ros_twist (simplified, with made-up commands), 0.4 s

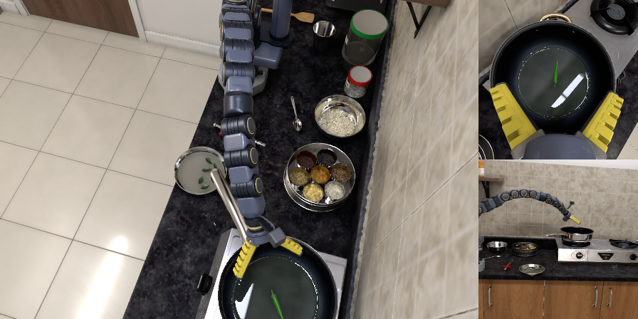R 655 236 275, 60 45 -67, 61 -80 1, 88. Camera 854 233 1097, -45 -13 -89, -27 96 0

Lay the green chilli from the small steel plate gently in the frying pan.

twist: {linear: {x: -0.056, y: -0.044, z: 0.039}, angular: {x: -0.02, y: -0.01, z: 0.00}}
gripper: {position: 0.088}
